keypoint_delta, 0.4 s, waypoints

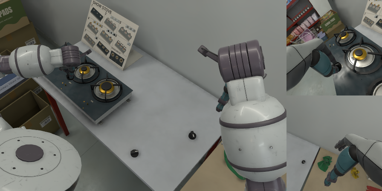R 287 602 487, 0 100 0, 77 0 63, 119, tips 21 -14 152, 30 130 154, 6 130 155. L -392 1015 957, -2 100 2, 73 3 -68, 2, tips 21 -40 153, 25 -68 155, 9 -55 79. Base. Camera 1183, 1 78 62, 100 -1 0

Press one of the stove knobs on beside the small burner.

R499499500t500500500i500500500m500500500 L467525500497501503500501493t502486496i502514495m500500500 B500500500
